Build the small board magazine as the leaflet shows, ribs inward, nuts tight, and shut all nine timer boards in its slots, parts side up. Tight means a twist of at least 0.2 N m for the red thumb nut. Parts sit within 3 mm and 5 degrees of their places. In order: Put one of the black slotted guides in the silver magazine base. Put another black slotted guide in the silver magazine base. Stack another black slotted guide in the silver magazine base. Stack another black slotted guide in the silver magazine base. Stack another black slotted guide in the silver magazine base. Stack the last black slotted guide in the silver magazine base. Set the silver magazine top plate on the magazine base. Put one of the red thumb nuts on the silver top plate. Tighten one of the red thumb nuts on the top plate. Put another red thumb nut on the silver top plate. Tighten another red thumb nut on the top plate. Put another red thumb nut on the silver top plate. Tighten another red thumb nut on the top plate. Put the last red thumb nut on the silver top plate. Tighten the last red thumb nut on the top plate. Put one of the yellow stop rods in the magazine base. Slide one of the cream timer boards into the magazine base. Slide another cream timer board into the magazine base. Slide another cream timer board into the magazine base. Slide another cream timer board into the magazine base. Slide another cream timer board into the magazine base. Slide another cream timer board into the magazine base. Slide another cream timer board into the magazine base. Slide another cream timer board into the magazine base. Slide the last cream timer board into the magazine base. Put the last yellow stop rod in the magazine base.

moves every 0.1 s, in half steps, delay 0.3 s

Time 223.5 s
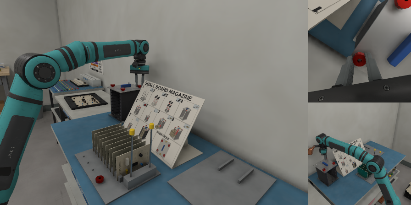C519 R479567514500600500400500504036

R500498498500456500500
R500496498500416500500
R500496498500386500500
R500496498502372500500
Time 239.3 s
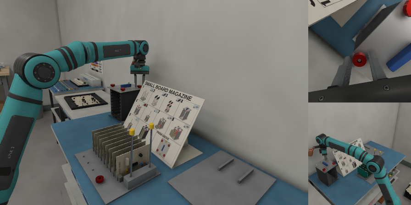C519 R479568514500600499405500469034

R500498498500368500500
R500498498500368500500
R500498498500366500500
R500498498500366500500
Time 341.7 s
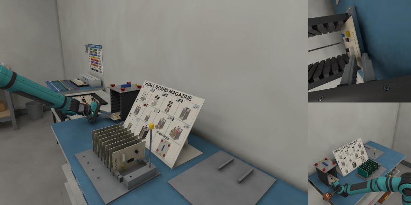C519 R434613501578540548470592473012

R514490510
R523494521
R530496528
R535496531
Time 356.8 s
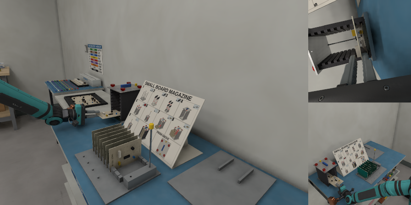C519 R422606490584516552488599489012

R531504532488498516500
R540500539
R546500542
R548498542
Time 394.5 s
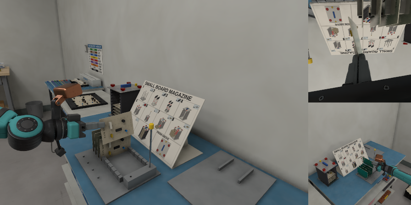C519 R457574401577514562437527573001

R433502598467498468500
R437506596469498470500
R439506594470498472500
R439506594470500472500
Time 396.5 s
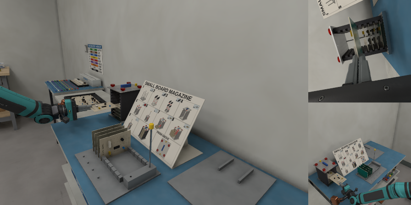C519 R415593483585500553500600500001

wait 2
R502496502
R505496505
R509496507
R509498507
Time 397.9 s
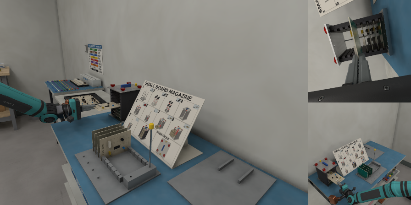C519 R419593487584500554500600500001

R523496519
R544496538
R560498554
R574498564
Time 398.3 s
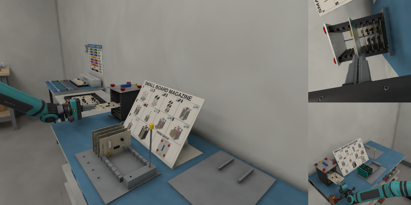C519 R419593488584500554500600500001

R577498570
R579496570
R576496568
R563498556
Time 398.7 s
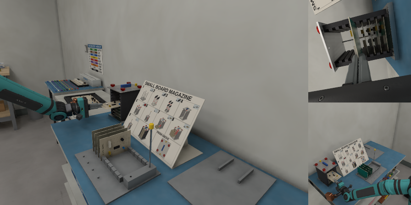C519 R429593497585500553500600500001

R546498540
R525496523
hold
R504496501
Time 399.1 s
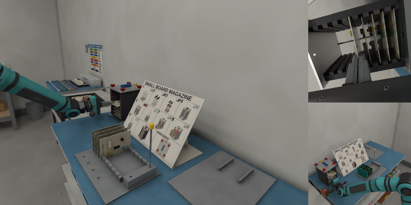C519 R441593508584500553500600500001

hold
hold
hold
R500498498500500500514
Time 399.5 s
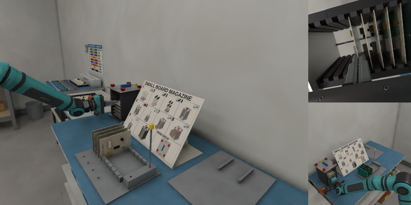C519 R444593510584500554500600500001

R500498498500500500512
hold
hold
R498496498
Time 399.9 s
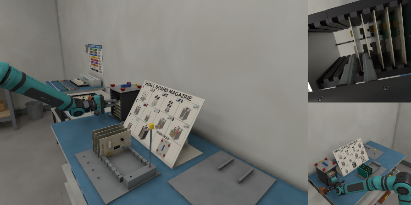C519 R444593510584500554500600500012

R498494498
R498492498
hold
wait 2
R490498487
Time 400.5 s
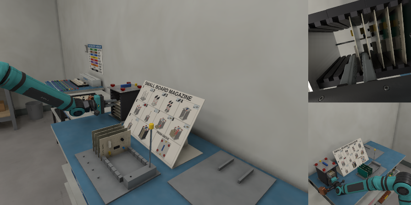C519 R444593510584500554500600500012

R476498475
R451496452
R430496431502500500500
R420496404507500505500
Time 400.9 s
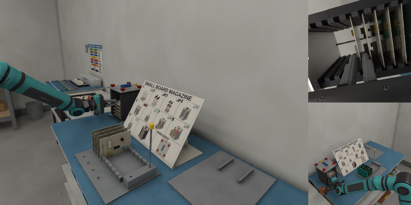C519 R442593509584500554500600500012

R426498381516498512500
R450500362530498524500
R474502348541496535505
R489502340548496542500
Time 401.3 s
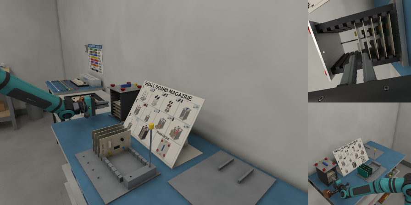C519 R431592495584500554498600504012

R497500335551496543500
R496500333551498545500
R499500335551500545500
R501502336549500546500
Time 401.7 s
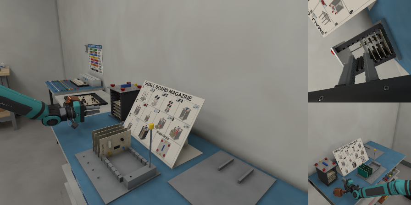C519 R427593469582504557476593528017

R504502342549500546500
R511502353545502544500
R517502364542502540500
R524502373538504539500
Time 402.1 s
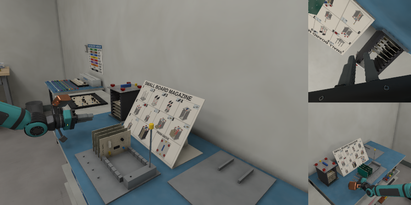C519 R428593442580508560454572552017

R533500380538504537500
R540500383536504537500
R548500384538504537500
R554500381538504539500
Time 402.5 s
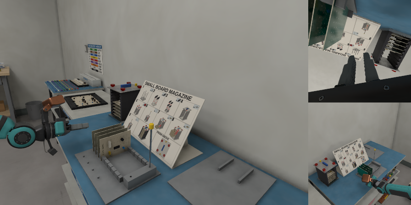C519 R431594421578512562441546566017

R558500383538504539500
R554500395533504536500
R549500416526504529500
R539496450517504518500
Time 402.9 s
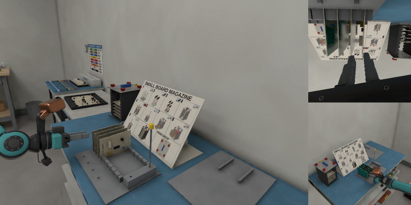C519 R439594402576515564435517574017

R531496477510502511500
hold
hold
hold
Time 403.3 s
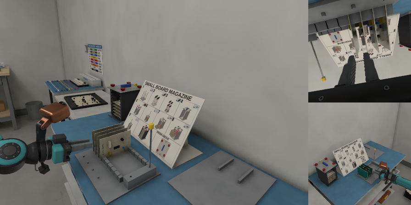C519 R446594392574518564435499576017

R500498500
hold
hold
hold
R505502505
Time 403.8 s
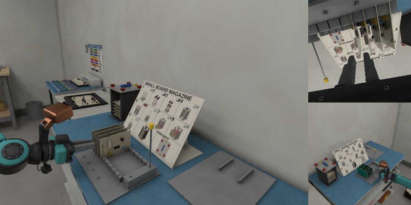C519 R448594392574518564435498576017

R514508512
R528514524
R537518531
R537516531
R530512526
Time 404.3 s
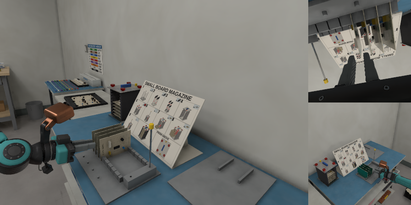C519 R449595393574518564435498576017

R516504516
R507500507
hold
hold
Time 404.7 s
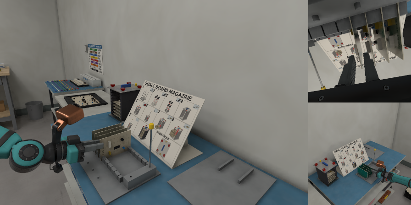C519 R455598398574518564435498576017

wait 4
R496498501
hold
hold
hold
R498498498500500500482
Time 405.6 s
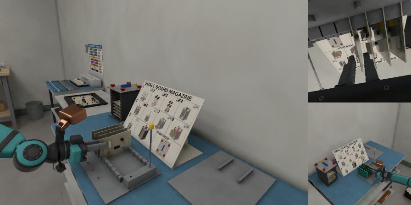C519 R456598399574518564435498576017

hold
hold
hold
hold
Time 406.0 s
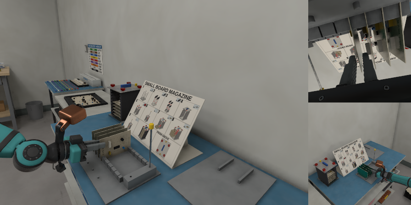C519 R455598399574518564435498576001

hold
R493486495
R486474490
R480460485
R475450481
R478444489497500494500
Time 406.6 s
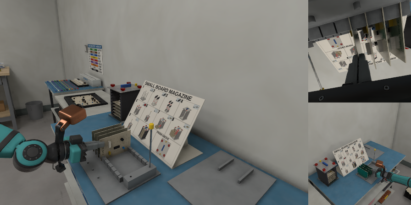C519 R455598398574518564435498576001

R486440500492500489500
R499424522485498478500
R506410544475498469500
R501408566468498460500
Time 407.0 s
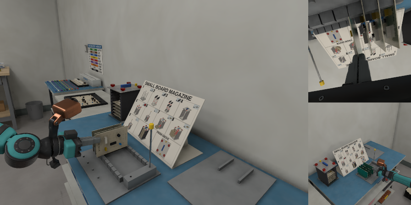C519 R452590396575517564435499576001

R486416583464498457500
R467442594464498457500
R451466598466498460500
R441486599468500462500
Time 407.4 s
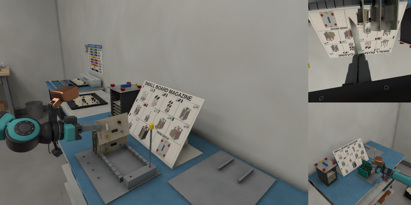C519 R453577404577513563436522574001

R439494598469500466500
R439496596469500466500
R439498594467500468500
R439498594467500468500
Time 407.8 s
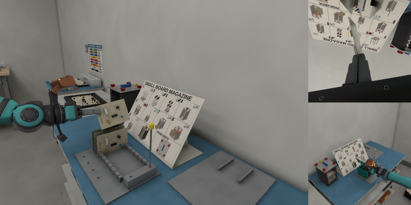C519 R445571420579508561444550567001

R439498594467500470500
R437502598465502469500
R434508606461502467500
R434516617456502464500
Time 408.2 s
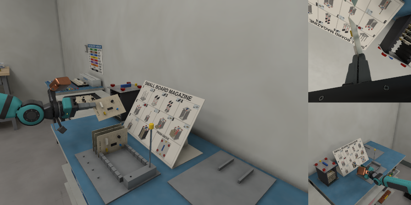C519 R436571436581504559456570556001

R435530624452504462500
R438546630450504463500
R444564629448504463500
R452570618451504467500
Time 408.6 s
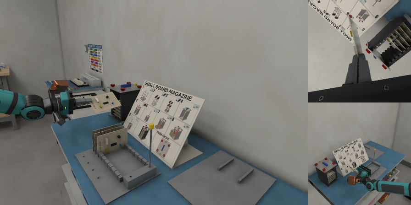C519 R425572454582502557472588538001

R462564598460504471500
R475548576469502478500
R491528552482500486500
R503514532491500493500
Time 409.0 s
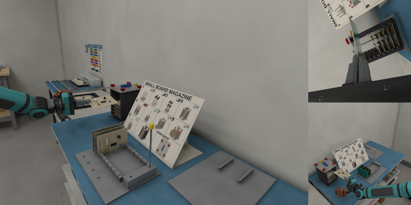C519 R416583474584501554492599511001

R506504515
hold
hold
hold
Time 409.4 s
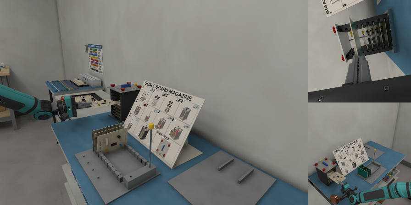C519 R415588483585500553500600500001

hold
hold
R502498498
hold
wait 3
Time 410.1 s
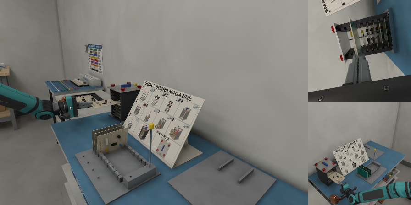C519 R415588484585500553500600500001

R502496500
R505496503
R507496505
R509498507
R509498509
R509496509
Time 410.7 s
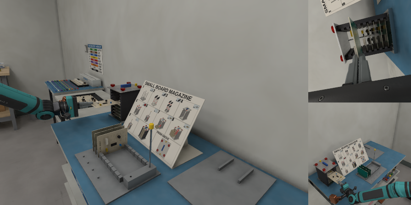C519 R416588484585500553500600500001

R509496509
R509496507
hold
hold
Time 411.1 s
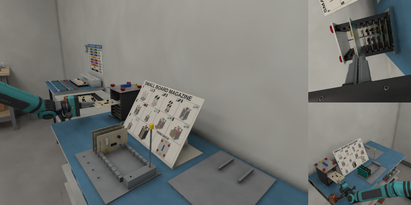C519 R418588486585500553500600500001

hold
R509498507
R523498519
R544498538
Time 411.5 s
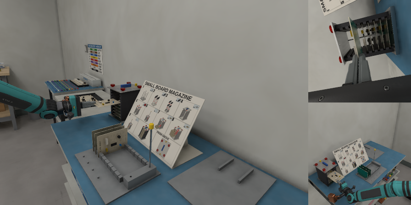C519 R419588487585500553500600500001

R562496554
R574496564
R579496570
R579496570
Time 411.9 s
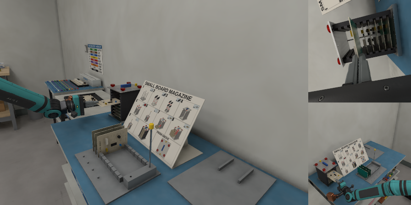C519 R425588492585500553500600500001

R576496568
R563496556
R546498540
R525496523
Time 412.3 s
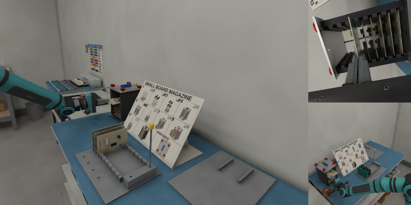C519 R438588504585500553500600500001

R511496508
hold
hold
hold
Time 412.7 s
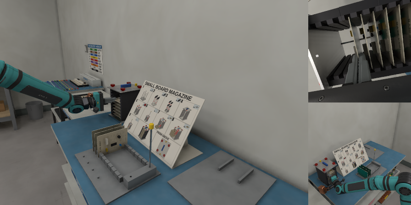C519 R444588510585500553500600500001

R500498498500500500514
R500498498500500500512
hold
hold
R500496498
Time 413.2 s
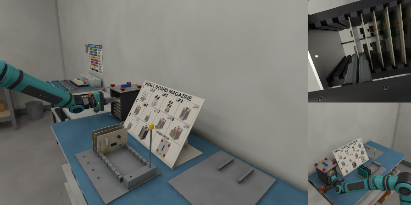C519 R444588510585500553500600500014

R500494498
R500492498
hold
hold
hold
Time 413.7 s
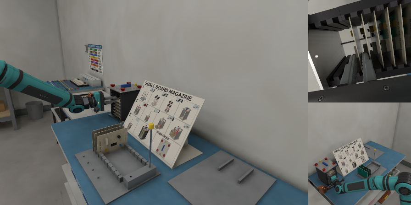C519 R444588510585500553500600500012

R490498489
R477498477
R453496456
R432496435
R420498408507500505500
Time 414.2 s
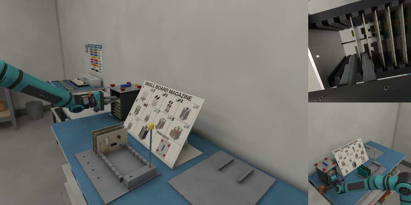C519 R443588509585500553500600500012

R423500388514498512500
R443504367527498522500
R467506353541496533505
R482508347548496540500
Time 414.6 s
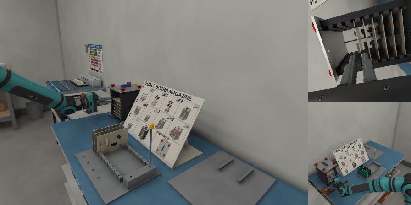C519 R433588498585500553499600502012

R492508342551496543500
R492508342551498545500
R494508341553498547500
R494508343551500547500
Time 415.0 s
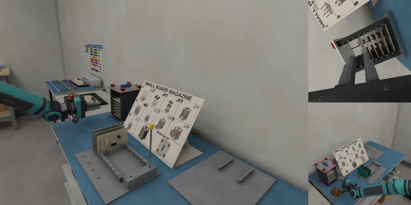C519 R427589474583503556480595524017

R498508347549500546500
R504508356547502544500
R512508369542502540500
R519508378540502539500
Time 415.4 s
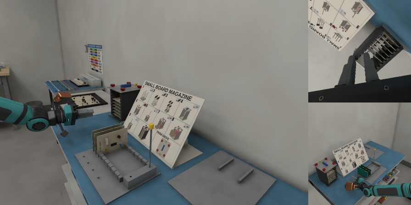C519 R426590448580507559457576549017

R526508385538504537500
R533506390536504537500
R539506391536504537500
R547506388538504539500
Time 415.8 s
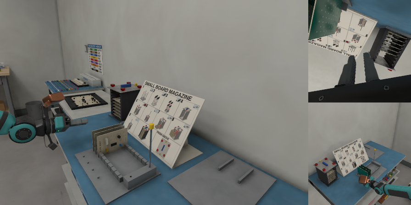C519 R428592427578511562442550565017

R551506388538504539500
R550506400533504536500
R543506419528504528500
R536502452519504520500
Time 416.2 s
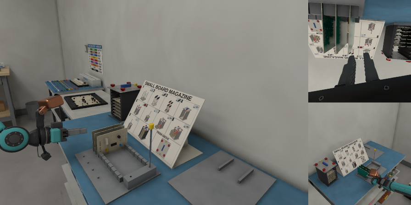C519 R434593409576515563435521573017

R529500478
R520498495505502505500
hold
hold
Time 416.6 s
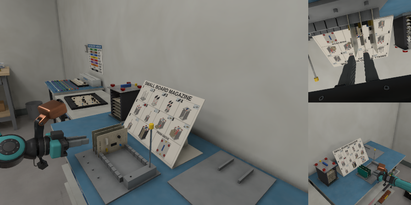C519 R441594397575517564435500576017

hold
hold
hold
R505502505
R514506512
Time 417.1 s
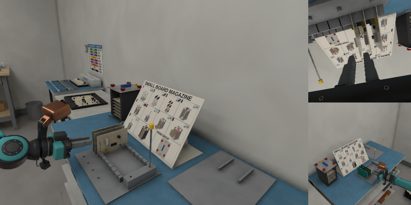C519 R443594397575517564435498576017

R527514522
R539518531
R537516531
R530512526
R516504514
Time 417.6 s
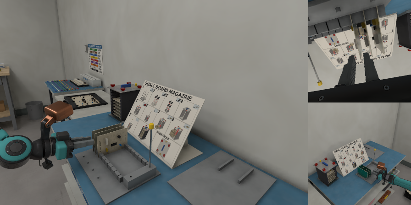C519 R446596399575517564435498576017

R507502507
hold
hold
hold
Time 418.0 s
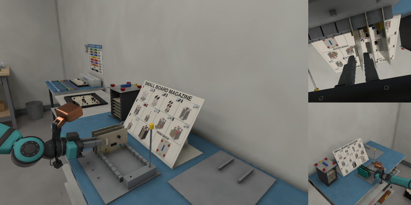C519 R451598403575517564435498576017

hold
hold
hold
R496496501
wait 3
R498498498500500500482
